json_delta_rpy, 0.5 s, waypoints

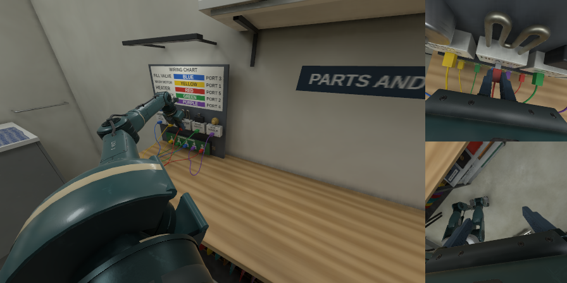R 270 -375 303, 0 0 -100, 0 -100 0, 110. L 336 813 178, 43 24 -87, 49 -87 1, 17. Base. Head 57 29. Camera 78 77 501, 47 74 -48, 84 -54 0

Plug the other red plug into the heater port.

{"left": {"position": {"x": 20.1, "y": 10.3, "z": 0.2}, "rotation": {"roll": 0.1, "pitch": 0.0, "yaw": 0.1}, "grip": 0.00}, "base": {"forward": -0.2, "left": -0.2, "turn_left": 0.0}}
